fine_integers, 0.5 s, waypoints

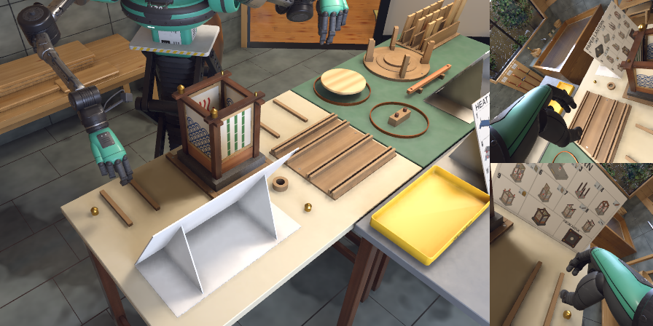R 589 24 135, -2 -1 -100, 70 71 -2, 36, tips 15 21 124, 23 72 125, 6 72 125, -10 40 66, -22 39 59. L 173 516 382, 0 0 -100, -96 -29 0, 36, tips 15 -21 124, 24 -72 125, 6 -72 126, -10 -40 66, -21 -39 60. Base. Camera 1399 505 980, -73 -13 -67, -18 98 1
58912,2353,13458,-11906,-28936,198,3629,1484,2105,12430,2329,7219,12515,615,7248,12510,-999,4041,6612,-2163,3887,5947,17265,51627,38166,25199,-18722,1,3592,1482,-2119,12430,2379,-7216,12544,625,-7204,12560,-993,-4023,6609,-2110,-3875,5985,0,0,0

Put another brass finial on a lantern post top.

62333,-6840,4777,-12418,-28781,242,3574,1484,2115,12431,2397,7275,12586,622,7193,12523,-1002,4049,6623,-2139,3879,5942,17254,51639,38171,25203,-18720,-4,3638,1494,-2126,12431,2376,-7221,12542,622,-7208,12557,-999,-3978,6591,-2083,-3865,5992,6,3,-3
